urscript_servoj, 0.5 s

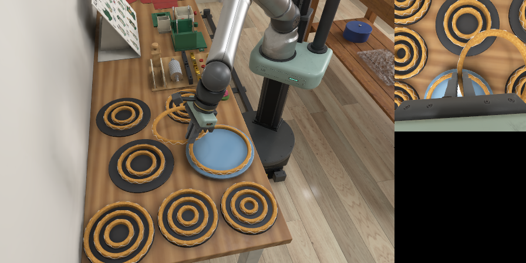R joints 17 46 27 74 -40 54 -118, 724 -56 922, 27 -21 -94, -63 -77 0, 10. Torso joints 460. Camera 1236 255 1621, -58 -33 -75, -49 87 0
servoj([0.2892, 0.7983, 0.4739, 1.2924, -0.7043, 0.9407, -2.0659])
rq_move(232)
set_torso([0.460])

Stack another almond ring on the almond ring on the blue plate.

servoj([0.1001, 0.8155, 0.4499, 1.2877, -0.7268, 0.9770, -1.8871])
rq_move(236)
